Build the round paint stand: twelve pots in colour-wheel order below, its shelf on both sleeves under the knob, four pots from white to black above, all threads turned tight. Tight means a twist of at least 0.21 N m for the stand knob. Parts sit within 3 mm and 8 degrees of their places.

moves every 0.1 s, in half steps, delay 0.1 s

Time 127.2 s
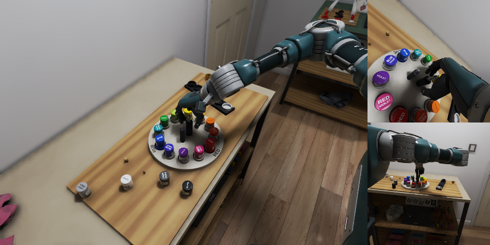C544 R502625380500600500417500556052t515514624i524580626m506580625r490541561l478540555e599564400

R509474521500490500500t500484500i500515500m500515500r500498503l501499504
R520482547500478500500r500498503l501499504
R531494572500462500500r500499503
R536504583500448500500r500500502
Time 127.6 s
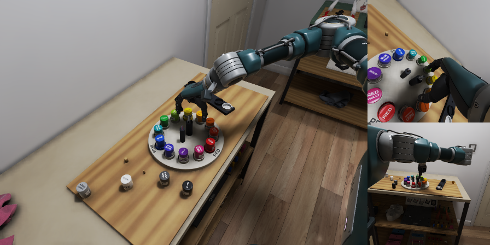C544 R506622389500600499410501543082t515498624i524595626m506595625r490539564l479539559e608561400

R533508581500442500500
R529506573502444501500r500501501
R526504566502446501500r500501501
R526504563503446500500
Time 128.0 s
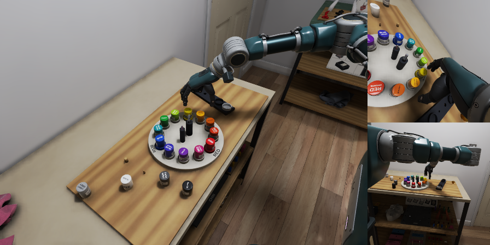C544 R512623405500600500400500505082t515498624i524595626m506595625r490540565l479539559e617560399

R527504564500444500500
R530508571500440500500
R533510581500434500500
R533512584500434500500
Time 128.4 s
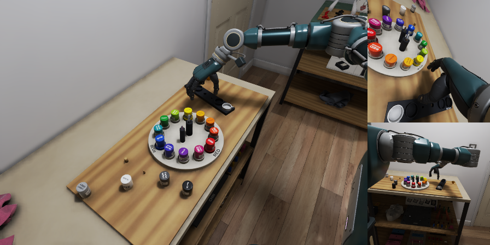C544 R518625421501600500407501464082t515498624i524595626m506595625r490540566l479539559e613563399

R533516584502440501500
R529524568502456501500
R523532547502474501500
R513532522
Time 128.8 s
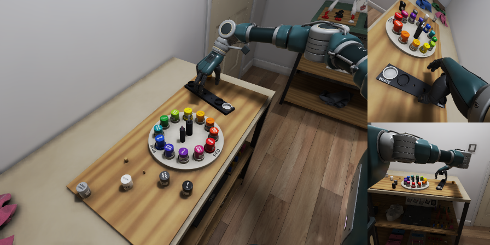C544 R524630436499600499423499437082t515498624i524595626m506595625r490540566l479539559e599568400

R507528508501498498500
R503522500
R500514497
R500506497
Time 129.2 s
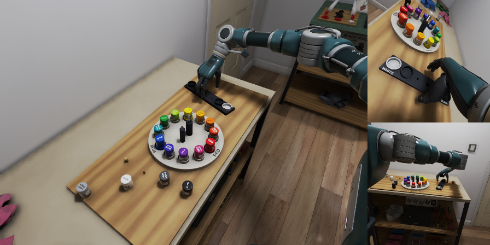C544 R524635437500600499423500436082t515498624i524595626m506595625r490540566l479539559e597570399

hold
R501500496
hold
hold
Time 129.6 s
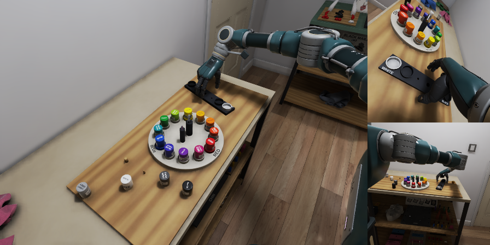C544 R524636437500600500423500436082t515498624i524595626m506595625r490540566l479539559e597570399

R501500498t500502500i500501499m500499500
R500514497t500508500i500496499m500494500
R498530496t500513500i500490500m500488500
R498534496t500513500i500487500m500488500
R498524496t500512500i500487500m500488500
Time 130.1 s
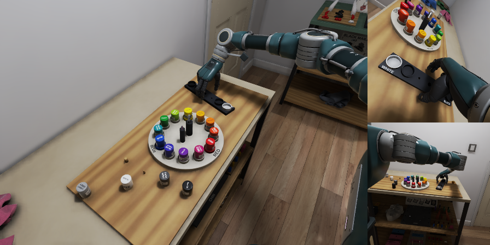C544 R524640437500600500423500436065t515508624i524588625m506586625r490540566l479539559e595573399

R501512496t500511500i500488500m500488500
Rt500501500i500499500m500499500
Rt500511499i499497500m500496499r500500498l500500499
Rt501523496i499492499m500492497r500500497l500500497
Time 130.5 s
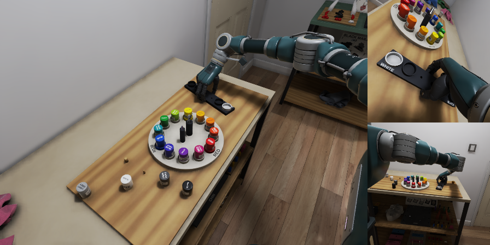C544 R524642437500600500423500436052t515513624i524580625m506579625r490540566l479539559e594573399

Rt502528494i499488498m500488497l501500497
Rm499487497r500500497
Rt502528493i499484497m499484496r500500497l501501497
hold
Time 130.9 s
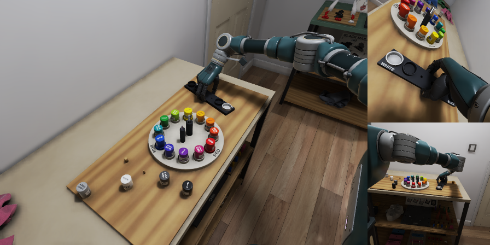C544 R524642437500600500423500436049t515516624i524579625m506579625r490540562l479539556e594573399

Ri499485498r500500497l500500498
Rr500500497l500500498
hold
hold
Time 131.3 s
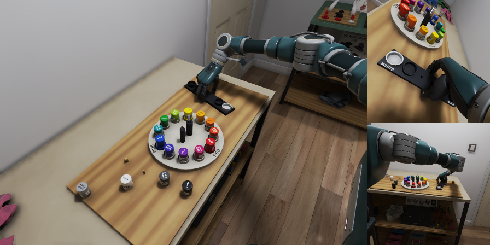C544 R524642437500600500423500436049t515516624i524579625m506579625r491540558l479540553e594573399

Rr499501499l500501499
hold
hold
Rr500501499l500501499
hold
hold
Rr500502499
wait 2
R502492497502498501500
R502482497502496501500
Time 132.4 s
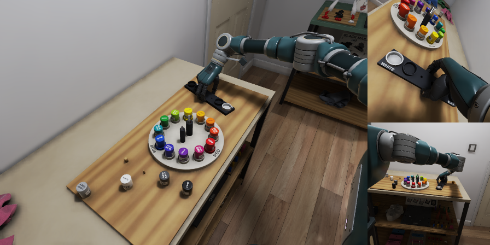C544 R524642437500600500424500436049t515516624i524579625m506579625r490543556l478542551e595573399

R501468496
R501458496
R501440496e505474506
R499424492500502500500e512466507
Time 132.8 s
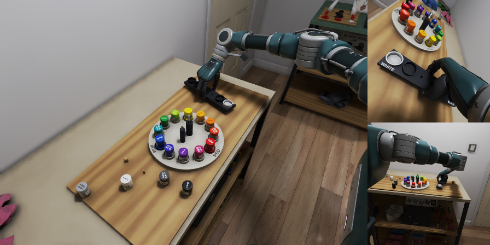C544 R524635437499600500424500435049t515516624i524579625m506579625r490543556l478542551e597570399

R492408477500506500500e524460508
R487406461498514499500
R478418439500526500500
R471440424500538500500
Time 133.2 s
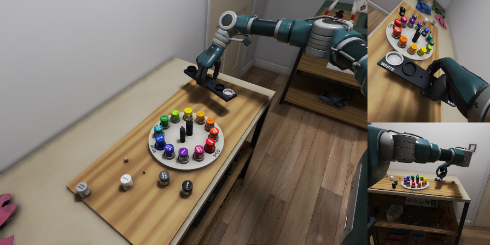C544 R521617430500600500418500443049t515516624i524579625m506579625r490543556l478542551e606562400

R469464420500546500500
R471478424499550502500
R471486427499550502500
R474490431499548502500
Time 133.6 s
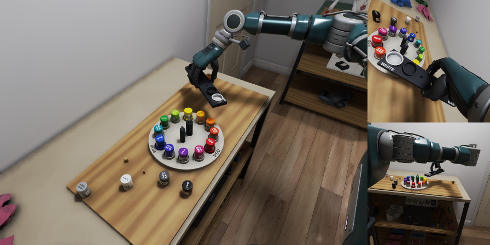C544 R515612415500600501404500473049t515516624i524579625m506579625r490543556l478542551e615559399

R474490431499548502500e511486498
R475490432497548500500e504482501
R475490432497550500500e492486501
R474490434500550500500
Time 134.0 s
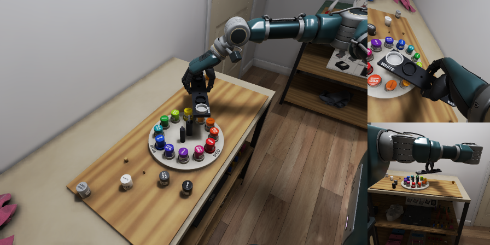C544 R510610402500600500400500507049t515516624i524579625m506579625r490543556l478542551e616556399

R472488430500548500500
R470490426500548500500
R468492422500548500500
R468494422499546502500
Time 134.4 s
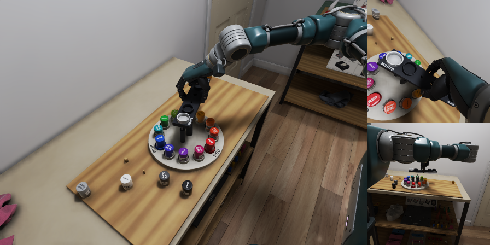C544 R504608387500600500408500539049t515516624i524579625m506579625r490543556l478542551e607556400

R472500430499536502500
R480510446500524500500
R490518470
R497524488
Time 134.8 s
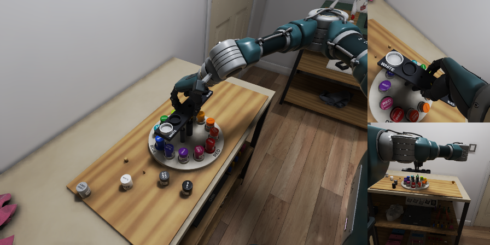C544 R499610376500600500417500556049t515516624i524579625m506579625r490543556l478542551e595558401

R502518497
R502512497
hold
hold
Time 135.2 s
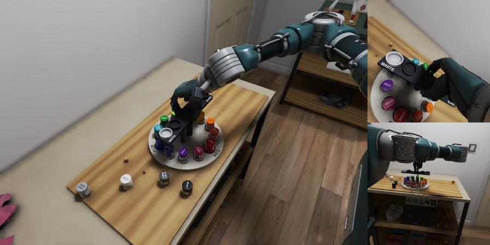C544 R499614376500600500417500556049t515516624i524579625m506579625r490543556l478542551e595559400

hold
R500500497500502500500
R500504497
R498510496498504499500e499496502
R498510496
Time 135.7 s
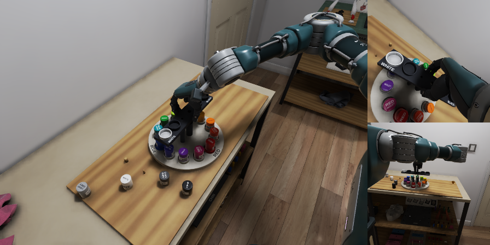C544 R499615376500600499418500557049t515516624i524579625m506579625r490543556l478542551e594559400

R500510497500502500500
R500510497
R502510497
R501510498
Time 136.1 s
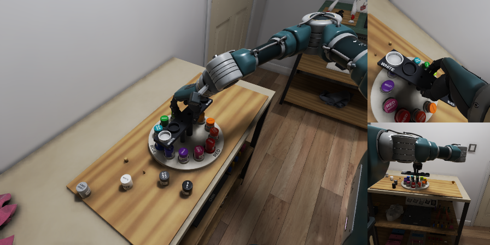C544 R499617376500600499418501558049t515516624i524579625m506579625r490543556l478542551e593560400

R501510498
R500510497
R501510496
R501510496
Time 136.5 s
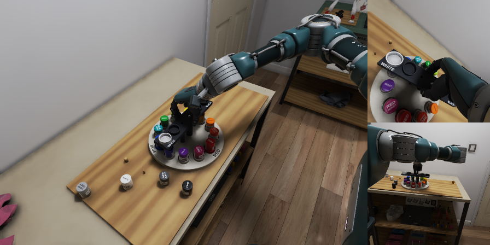C544 R499620376500600499418501558049t515516624i524579625m506579625r490543556l478542551e593561400

R501510498
R500510497
R500510497
R500510497
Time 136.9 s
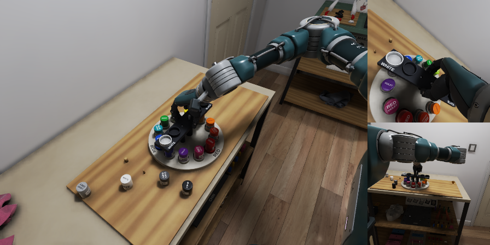C544 R499622376500600499418501558049t515516624i524579625m506579625r490543556l478542551e593562400

R501510498
R501508498
Rt502529493m500486497
R500498497500500500500
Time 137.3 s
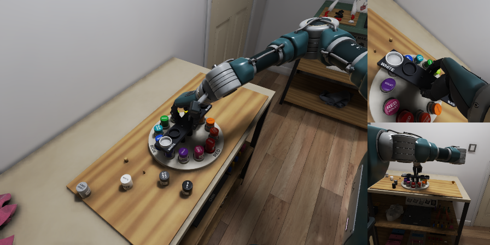C544 R499623376500600499418500557049t515515624i524579625m506579625r490543556l478542551e593563400

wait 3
R501500498
hold
Rt502527494i499487498m500487497
Rt501512498i499494499m500494499
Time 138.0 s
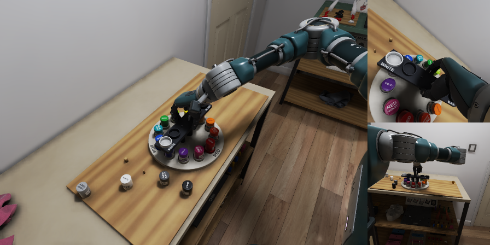C544 R499623376500600499418500557049t515515624i524579625m507579625r490543556l478542551e593563400

R500500497501500498500t500499500i500501500m499500500
Rm500501500
R501500496t500499500i500502500m500502500
R502498497t500499500i500502500m500502500
Rt500497500i500504500m500504500
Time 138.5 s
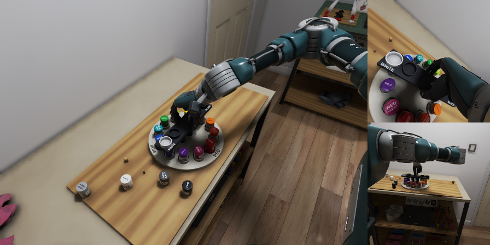C544 R499623376500600500418501557053t515513624i524581625m506581625r490543556l478542551e593563400

R500490497t500494500i500506500m500506500r500498504l500500503
R500482497t500495500i500504500m500504500r500499503l500499503
R501474496t500498500i500501500m500501500r500498507l501498506
R501468496r500500504
